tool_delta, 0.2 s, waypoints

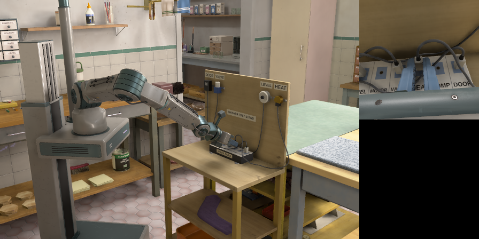R 223 552 1538, 69 52 51, 60 0 -80, 11. Base. Camera 615, -1 27 96, 100 2 0

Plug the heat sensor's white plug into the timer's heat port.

R483500510500500500489 B499500500
